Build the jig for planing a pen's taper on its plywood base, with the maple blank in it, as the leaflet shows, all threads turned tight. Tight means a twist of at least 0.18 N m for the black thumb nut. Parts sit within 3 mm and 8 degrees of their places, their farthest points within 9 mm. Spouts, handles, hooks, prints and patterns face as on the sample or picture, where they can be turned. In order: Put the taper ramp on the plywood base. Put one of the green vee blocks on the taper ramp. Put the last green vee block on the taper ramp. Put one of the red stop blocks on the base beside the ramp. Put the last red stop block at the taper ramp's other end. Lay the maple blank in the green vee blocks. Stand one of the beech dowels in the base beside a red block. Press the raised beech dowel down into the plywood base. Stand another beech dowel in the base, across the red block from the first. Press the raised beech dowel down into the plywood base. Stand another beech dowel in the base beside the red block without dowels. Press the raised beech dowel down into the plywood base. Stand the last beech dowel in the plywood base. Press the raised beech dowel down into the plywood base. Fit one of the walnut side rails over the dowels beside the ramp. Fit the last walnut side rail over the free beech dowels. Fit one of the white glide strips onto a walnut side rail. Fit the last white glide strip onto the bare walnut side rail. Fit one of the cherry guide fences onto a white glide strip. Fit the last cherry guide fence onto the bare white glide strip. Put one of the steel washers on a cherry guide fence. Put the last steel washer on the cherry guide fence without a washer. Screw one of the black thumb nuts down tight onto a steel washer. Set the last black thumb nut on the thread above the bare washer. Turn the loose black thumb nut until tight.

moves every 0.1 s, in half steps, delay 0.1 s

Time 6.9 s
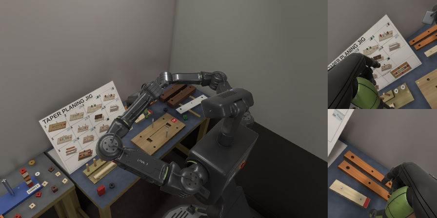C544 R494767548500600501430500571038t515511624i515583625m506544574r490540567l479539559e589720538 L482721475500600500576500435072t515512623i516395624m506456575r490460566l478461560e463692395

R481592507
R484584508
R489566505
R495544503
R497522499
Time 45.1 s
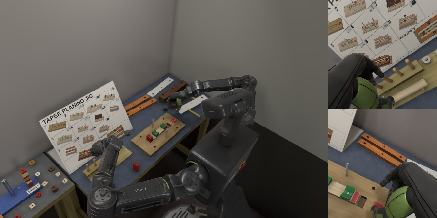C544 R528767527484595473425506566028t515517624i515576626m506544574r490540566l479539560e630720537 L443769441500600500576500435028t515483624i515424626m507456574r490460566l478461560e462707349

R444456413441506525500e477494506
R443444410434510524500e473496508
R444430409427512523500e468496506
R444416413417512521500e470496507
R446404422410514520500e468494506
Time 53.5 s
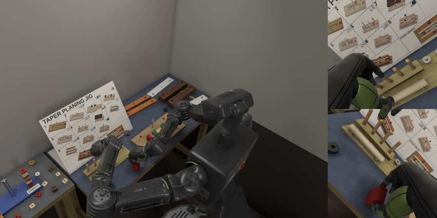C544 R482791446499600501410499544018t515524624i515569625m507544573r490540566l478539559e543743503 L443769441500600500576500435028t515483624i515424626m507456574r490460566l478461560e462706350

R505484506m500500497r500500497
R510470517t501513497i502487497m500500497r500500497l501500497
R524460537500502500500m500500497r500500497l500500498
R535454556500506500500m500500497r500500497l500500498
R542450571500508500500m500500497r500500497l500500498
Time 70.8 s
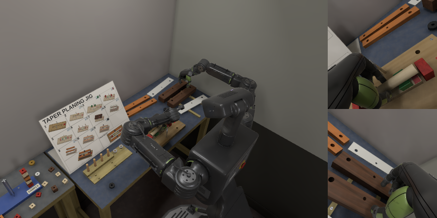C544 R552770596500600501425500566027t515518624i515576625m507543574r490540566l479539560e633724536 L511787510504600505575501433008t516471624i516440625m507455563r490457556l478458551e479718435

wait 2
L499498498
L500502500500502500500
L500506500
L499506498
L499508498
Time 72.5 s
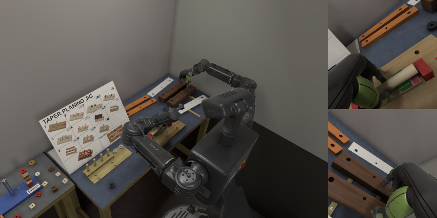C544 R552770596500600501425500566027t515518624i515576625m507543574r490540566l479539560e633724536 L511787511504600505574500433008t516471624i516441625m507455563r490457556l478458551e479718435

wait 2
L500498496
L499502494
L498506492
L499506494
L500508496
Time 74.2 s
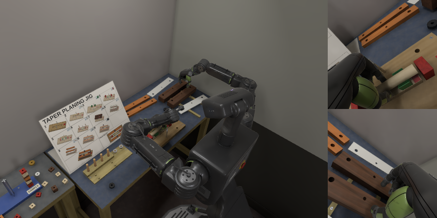C544 R552770596500600501425500566027t515518624i515576625m507543574r490540566l479539560e633724536 L511789510504600505574500433008t515470624i516440626m507455563r490457556l478458551e479719435

hold
L499496498
hold
hold
hold
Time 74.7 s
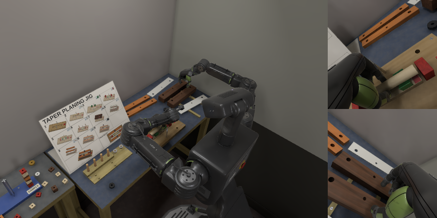C544 R552770596500600501425500566027t515518624i515576625m507543574r490540566l479539560e633724536 L511788510504600505574500433008t515470624i516440626m507455563r490457556l478458551e479719435

hold
hold
hold
L503500496502498499500
L504504498503494496500t502487496i501512496
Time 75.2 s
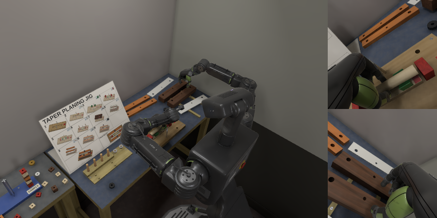C544 R552770596500600501425500566027t515518624i515576625m507543574r490540566l479539560e633724536 L511788510504600505574501433008t515470624i516440626m507455563r490457556l478458551e479719435

L504508498503496496500
L501508497
L499498498
L499496498
hold
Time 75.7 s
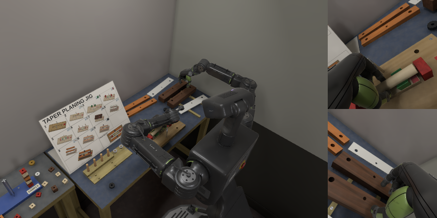C544 R552770596500600501425500566027t515518624i515576625m507543574r490540566l479539560e633724536 L512789510506600506576500435007t515470623i516440625m507455563r490457556l478458551e479720435

hold
hold
hold
L498494496
L498492496
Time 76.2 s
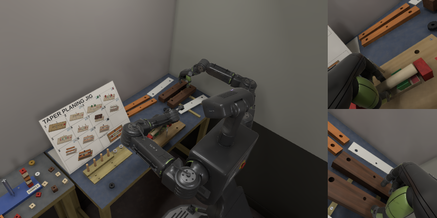C544 R552770596500600501425500566027t515518624i515576625m507543574r490540566l479539560e633724536 L512789511505600506576500435007t515470623i516440625m507455563r490457556l478458551e479720435

L501492497
hold
hold
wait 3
L498500496
hold
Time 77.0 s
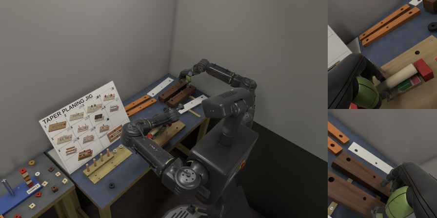C544 R552770596500600501425500566027t515518624i515576625m507543574r490540566l479539560e633724536 L512788511505600506576500435007t515469623i516440625m507455563r490457556l478458551e479720435

hold
hold
L499500498
L499502498
L499504498500502500500
L499508498
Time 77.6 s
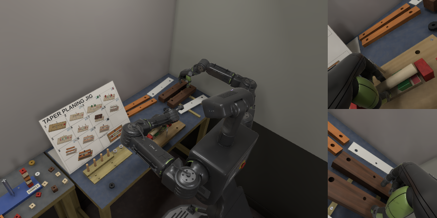C544 R552770596500600501425500566027t515518624i515576625m507543574r490540566l479539560e633724536 L512789511506600506575500434007t515470623i516440625m507455563r490457556l478458551e478720434

L499498498
hold
hold
L500496496
L500496496
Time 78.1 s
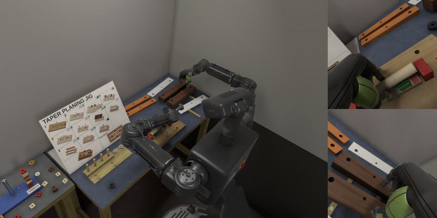C544 R552770596500600501425500566027t515518624i515576625m507543574r490540566l479539560e633724536 L511789511505600506575500434006t516469623i516440625m507455563r490457556l478458551e478720434

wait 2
L499496498
L499492498
hold
L500494496
hold
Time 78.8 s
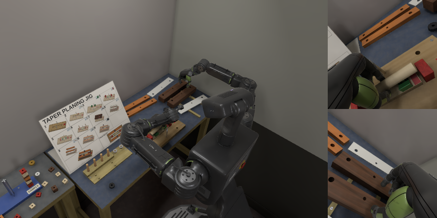C544 R552770596500600501425500566027t515518624i515576625m507543574r490540566l479539560e633724536 L511788511505600506575500434006t516469623i516440625m507455563r490457556l478458551e478720434

L501498497
hold
L502502495499500503500
L506504493
L506504493
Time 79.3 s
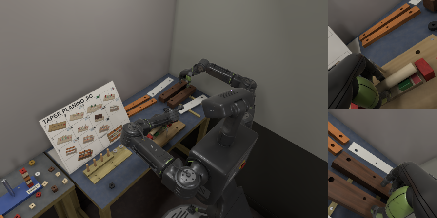C544 R552770596500600501425500566027t515518624i515576625m507543574r490540566l479539560e633724536 L511788510504600506575501434006t516469623i516440625m507455563r490457556l478458551e478720434

L502502495
L500502496
L501504497
hold
hold
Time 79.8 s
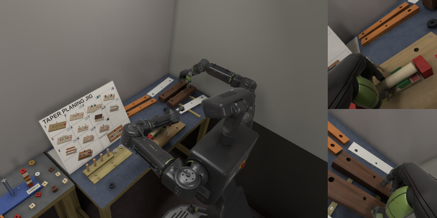C544 R552770596500600501425500566027t515518624i515576625m507543574r490540566l479539560e633724536 L512790510504600506575501434006t516468623i516440625m507455563r490457556l478458551e479721435

Lt502490498
Lt501495499i501505499
Lt500501500i500499500
Lt500502500i500498500
Lt500504500i500496500
Lt500508500i500490500m500501503r500502502l500501502
Li499491500m500500504r500501504l501502503
Lt499504501m499502508r500502507l501502505
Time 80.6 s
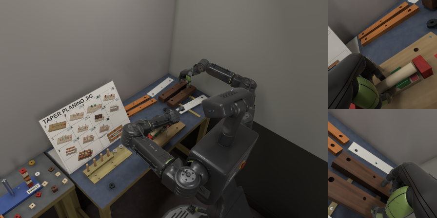C544 R552770596500600501425500566027t515518624i515576625m507543574r490540566l479539560e633724536 L512790510504600506575501434016t516475624i516433626m507456564r490458557l478459552e479721435

Lm499501507
Lm499501507r500501503
Lm500500502r500500502l500500502
L499484498i500501500m500500502r500500502
L498464496m500499502l500500502
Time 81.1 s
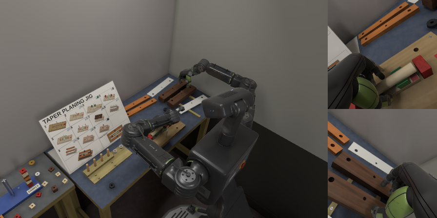C544 R552770596500600501425500566027t515518624i515576625m507543574r490540566l479539560e633724536 L512790510504600506575500434020t515477625i515428626m506457572r490459563l478461557e479721435

L482452484r500500502l500500502
L455452466498500501500e466464461
L433456450r500501501e456464443
L420462442498500501500e448474427
L415470440498500501500e453478423
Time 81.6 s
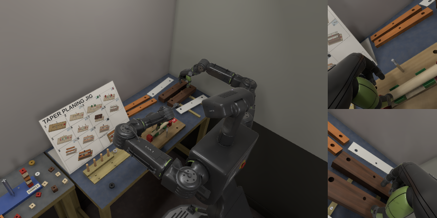C544 R552770596500600501425500566027t515518624i515576625m507543574r490540566l479539560e633724536 L498777501504600505575500434020t515477625i515429626m506456574r490460566l478461559e469712422

L414476439496500502500
L413486437
L411492438499500503500
L411498438497500504500e474496415
L411498438e481494416
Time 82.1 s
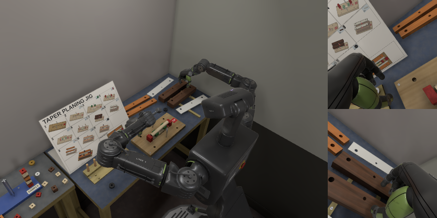C544 R552770596500600501425500566027t515518624i515576625m507543574r490540566l479539560e633725536 L474774484502600502575500434020t515477625i515429626m506456574r490460566l478461559e459710397

L411498438498500501500e485498415
L413498437498500501500
L414498439
L418500441497498504500
L433502452
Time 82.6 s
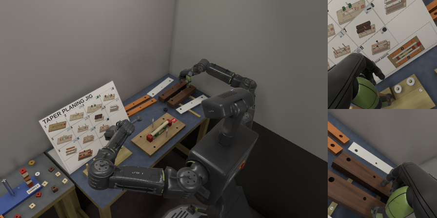C544 R552770596500600501425500566027t515518624i515576625m507543574r490540566l479539560e633724536 L452774469501600501575500434020t515477625i515429626m506456574r490460566l478461559e456710379

L454506466498500501500
L476508482
L492504493
hold
hold
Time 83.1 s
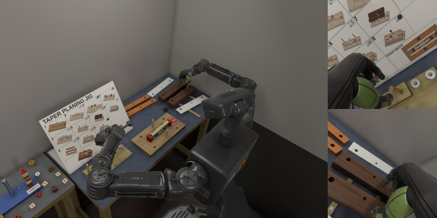C544 R552770596501600501425500566027t515518624i515576625m507543574r490540566l479539560e633724536 L443776462500600499575499434020t515477625i515429626m506456574r490460566l478461559e456712370

L501500497t500498500i500502500
L502516499t500494500i500506500e499502507
L502534499501500502500e498510510
L501540497t500495500i500506500e498516510
L501536497t500495500i500506500
L501520497t500496500i501506500
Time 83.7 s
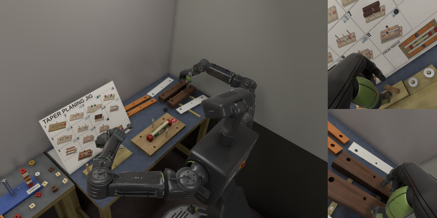C544 R552770596501600501425500566027t515518624i515576625m507543574r490540566l479539560e633724536 L443783463499600499575500434011t515471625i515435626m506456574r490460566l478461559e456715372

L501506497t500496500i501506500
Lt500495500i501506500
Lt500495500i501506500
Lt500495500i501506500
Lt500496498i500505498m500500499
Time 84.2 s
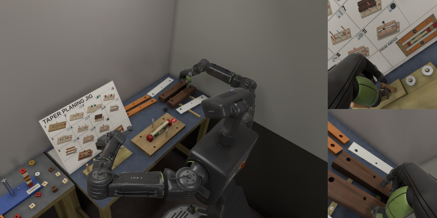C544 R552770596500600501425500566027t515518624i515576625m507543574r490540566l479539560e633724536 L443785463499600500575500434002t515466625i516442626m506456574r490460566l478461559e456716372

Lt501492497i501509496m500500497r500499498l501500498
Lt501491497i501509496r500500497
L500496496t501489497i502510497m500500497l501499497
L500482496m500500497r500500497
L502466499m500500497r500500497l500500498
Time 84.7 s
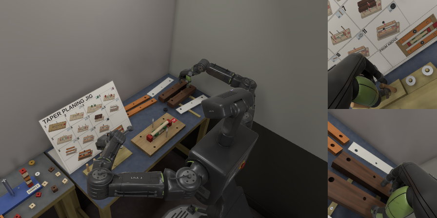C544 R552770596501600501425500566027t515518624i515576625m507543574r490540566l479539560e633724536 L443785463499600500575500434001t515465624i516444626m506456572r491460563l479460557e456716372

L513456509500504500500m500500497l500500498
L527452525500512500500m500500497r500500497l500500498
L546446542500522500500e502470532
L558444554500530500500m500500497r499499497l500499498e503468545
L566442562500532500500e505470553
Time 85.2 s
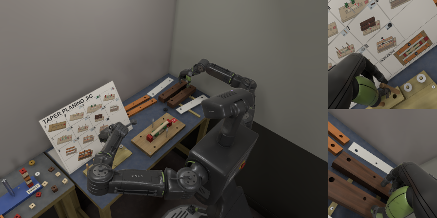C544 R552770596501600501425500566027t515518624i515576625m507543574r490540566l479539560e633725536 L451772470499600500567500425000t515465624i517443626m506456567r491460559l479460554e456708378

L567444564502532499500m500500497l500499498e507472554
L568450565502534499500
L571460566500536500500t502490497m500499498r500499499l500499498
L571474568500536500500
L575488571501536497500e517498574
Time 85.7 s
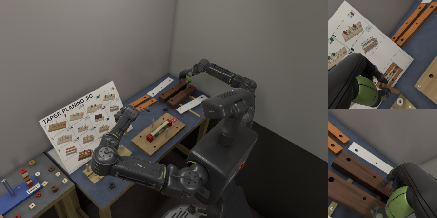C544 R552770596500600501425500566027t515518624i515576625m507543574r490540566l479539560e633725536 L470759489499600500539500408001t515465624i517443626m506455563r490459557l478458551e459703395

L575496571502536499500r500499499e520502577
L575498571500538500500e525506577
L575498571500538500500
L575498571502536499500
L574498569502536499500
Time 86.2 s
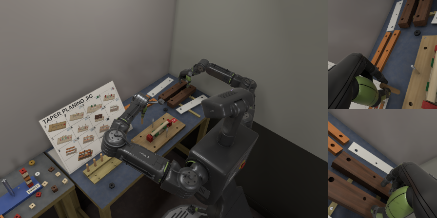C544 R552770596501600501425500566027t515518624i515576625m507543574r490540566l479539560e633725536 L489758508500600499507499400001t515465624i517443626m506455563r490458556l478458551e465704412

L575498571502538499500
L575498571502538499500e557520579
L574500569503536501500
L571512568503534501500
L565530560502532499500
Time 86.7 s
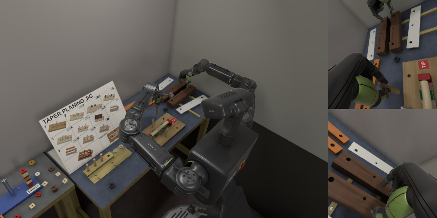C544 R552770596501600501425500566027t515518624i515576625m507543574r490540566l479539560e633725536 L509759529500600499472499404001t515465624i517443626m506455563r490458556l478458551e479710434

L542558538502522499500
L518580514501510502500
L503572501e513536509
Re496496502 L498550496
L498522496
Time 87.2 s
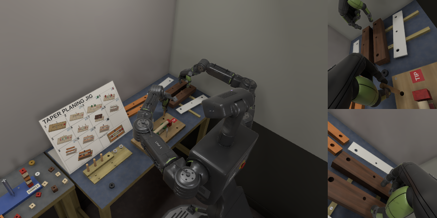C544 R552770596501600501425500566027t515518624i515576625m507543574r490540566l479539560e633725536 L519777539500600499456499410001t515465624i517443626m506455563r490458556l478458551e490723444

hold
Lt503491497r500499500
hold
hold
hold
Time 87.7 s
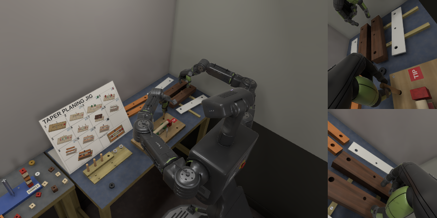C544 R552770596501600501425500566027t515518624i515576625m507543574r490540566l479539560e633724536 L519778539500600499456499410001t516465624i517443626m506455563r490457556l478458551e491724444

hold
L499496494
hold
hold
L501498497
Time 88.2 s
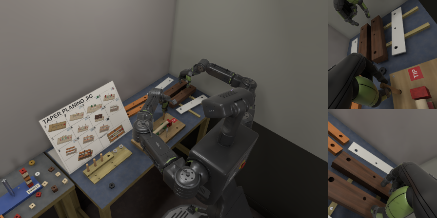C544 R552770596500600501425500566027t515518624i515576625m507543574r490540566l479539560e633724536 L519778538500600499456499410001t516465624i517443626m506455563r490457556l478458551e490723444

hold
L500500496504500498500
L499502494510500498500
L499504494510500498500
L500506496
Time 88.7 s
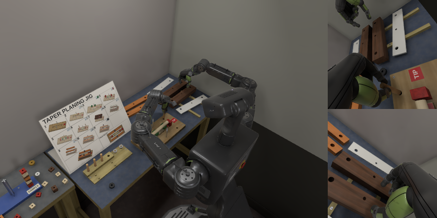C544 R552770596500600501425500566027t515518624i515576625m507543574r490540566l479539560e633724536 L519779538501600504456504410001t516465624i517443626m506455563r490457556l478458551e488725442

L501506497
L501506497t500491497
L500504496
L500504496
L500504496
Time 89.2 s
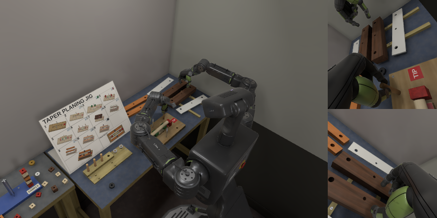C544 R552770596500600501425500566027t515518624i515576625m507543574r490540566l479539560e633724536 L519781538501600505456505410001t516465624i517444626m506455563r490457556l478458551e488726442

L500498496
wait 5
Lt501492499i501509497
Lt500497500i500504499
Lt500501500i500499500
Lt500503499i500497500
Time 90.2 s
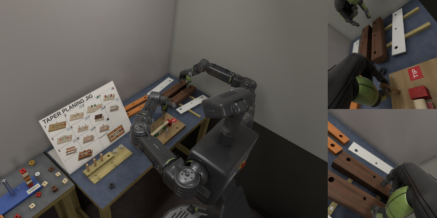C544 R552770596500600501425500566027t515518624i515576625m507543574r490540566l479539560e633724536 L519781538501600505456505410002t516466625i516443626m506455563r490457556l478458551e488726442

L501498497t500505499i500495499
Lt500512500i499487499m500502503r500502503l500502503
Lt500508500i499489499m500501503r500503504l500501503
Lt500504500i499493500m500501507r500502506l501502506
Lm500500506r500501503l501501503
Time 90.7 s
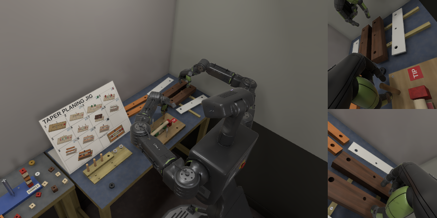C544 R552770596500600501425500566027t515518624i515576625m507543574r490540566l479539560e633724536 L519781538501600504456505410017t515476624i516431625m506456566r490459559l478459553e488726442

Lm500500506r500500502
Lm500500502r500500502l500500502
Li500501500m500500502l500500503
Lm500500502r500500502l500500502
L500498496r500500502l500500502
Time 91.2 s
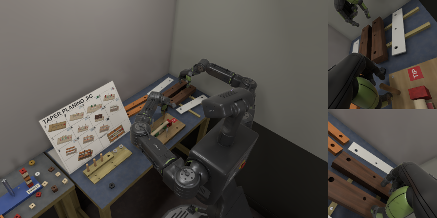C544 R552770596500600501425500566027t515518624i515576625m507543574r490540566l479539560e633724536 L519781538501600505456505410017t515475624i515431625m506457572r490460563l478460558e488726442

L503502488496500502500m500500502r500500502
L507508477493500503500r500500502
L505512478493500503500l501501501e502516499
L502516486
L501516493
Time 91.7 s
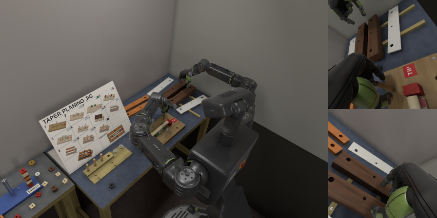C544 R552770596500600501425500566027t515518624i515576625m507543574r490540566l479539560e633724536 L520783535499600500456500410016t515475624i515431625m506457574r490460566l479461560e487728441

L503516496
L501520497
L499524498
L498530496m500499503
L497534495
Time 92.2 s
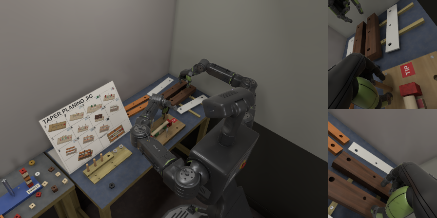C544 R552770596500600501425499566027t515518624i515576625m507543574r490540566l479539560e633724536 L521786536499600502456501410016t515475624i515431625m506457571r490460566l479461560e488730442

L497538493
L497542493m499500507
hold
L496534491m499500509
hold
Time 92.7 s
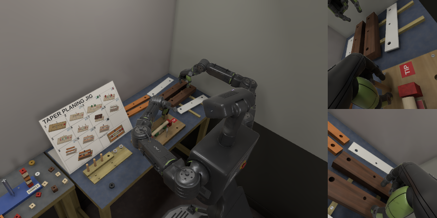C544 R552770596500600501425499566027t515518624i515576625m507543574r490540566l479539560e633724536 L521788536499600503456502410016t515475624i515431625m506456570r490460566l479461560e489731442

L497530488m500500509
Lm500499509
Lm500499509
L496534491m500499509
L497540493m499498510
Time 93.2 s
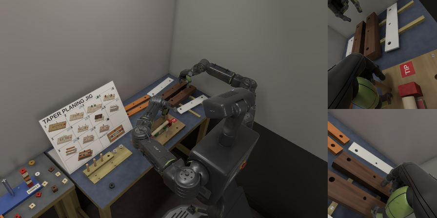C544 R552770596500600501425499566027t515518624i515576625m507543574r490540566l479539560e633724536 L521788536499600503456502410016t515475624i516431625m506457572r490460566l479461560e488731442

hold
L497540493m499498511
Lm500498511
Lm500498512
Lm500497512
L496542491m499497513
L497544488
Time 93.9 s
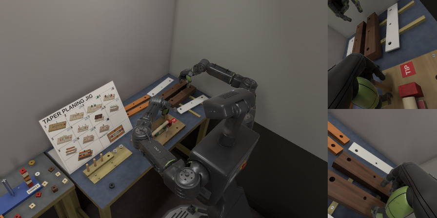C544 R552769595500600501425499566027t515518624i515576625m507543574r490540566l479539560e633724536 L521788537499600504456503410016t515475624i516431625m507458572r490460566l479461560e489732442

Lm499496513
L498546490
Lm500496513
hold
Lm499495514
L496546491m499495514
L495548489
hold
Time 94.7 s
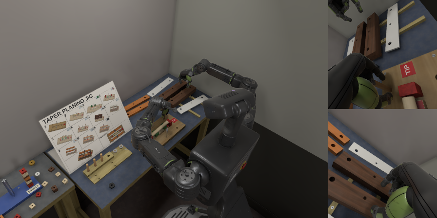C544 R552769595500600501425499566027t515518624i515576625m507543574r490540566l479539560e633724536 L521788536499600505457504410016t515475624i516431625m507458572r490460566l479461560e488732442

Lm499495514
L496550491
hold
L496548491m499495515
L495542489
L495536489
L497534488m499495514
hold
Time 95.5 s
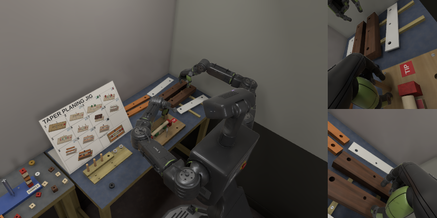C544 R552770596500600501425499566027t515518624i515576625m507543574r490540566l479539560e633724536 L520788536499600504457503410016t515475624i516431625m506457574r490460566l479461560e488732442

L498540490
L498544490
L498546490
Lm500496513
hold
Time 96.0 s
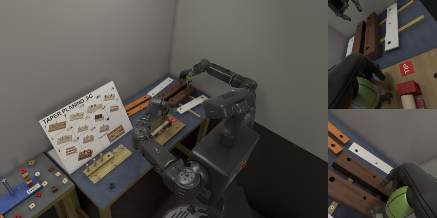C544 R552769595500600501425499566027t515518624i515576625m507543574r490540566l479539560e633724536 L520788536499600504457503410016t515475624i516431625m506457574r490460566l479461560e488732442

hold
L498528490m499496512
L498514490
L498498492m499497511
L499482494
L500472496m499497509
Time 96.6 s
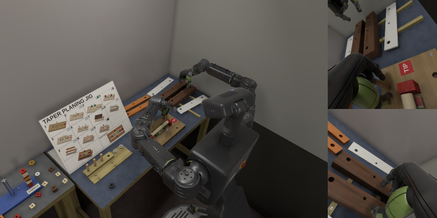C544 R552770596501600501425500566027t515518624i515576625m507543574r490540566l479539560e633724536 L520786535499600501456500410017t515475624i516431625m506455584r490460566l479461560e487730441

L503470496m500499503e503478505
L502478495m500502494
Lm501502491
L500496496
hold
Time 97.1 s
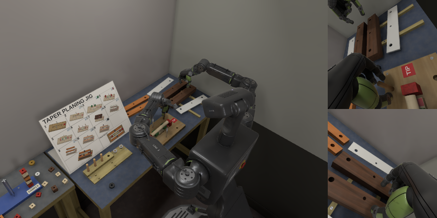C544 R552770596500600501425499566027t515518624i515576625m507543574r490540566l479539560e633724536 L520782535499600500456500410017t515475624i516431625m506456579r490460566l479461560e487727441

Lm500501498
Lm500501498
L503498496m500501498
Lm500501498
Lm500500498
hold
